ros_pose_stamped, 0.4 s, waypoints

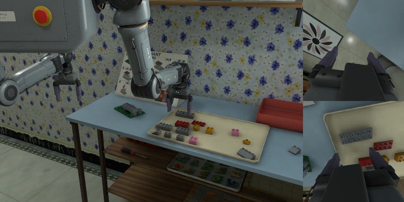R 488 -412 53, 0 0 -100, -38 -92 0, 94. L 446 126 131, 0 0 -100, 0 -100 0, 94. Base. Camera -779 -378 626, 92 7 -38, 8 -100 -1
right_pose: {position: {x: 0.4883, y: -0.4121, z: 0.0532}, orientation: {x: 0.981, y: -0.194, z: -0.002, w: 0.001}}
right_gripper: {position: 0.0940}
left_pose: {position: {x: 0.4457, y: 0.1257, z: 0.1307}, orientation: {x: -1.000, y: 0.000, z: 0.000, w: 0.000}}
left_gripper: {position: 0.0940}
base: {forward: 0.0000, left: 0.0000, turn_left: 0.000}

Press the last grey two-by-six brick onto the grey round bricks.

right_pose: {position: {x: 0.5189, y: -0.4389, z: 0.0587}, orientation: {x: 0.982, y: -0.189, z: -0.002, w: 0.001}}
left_pose: {position: {x: 0.4459, y: 0.1255, z: 0.1308}, orientation: {x: -1.000, y: 0.000, z: 0.000, w: 0.000}}
base: {forward: 0.0001, left: 0.0000, turn_left: 0.000}
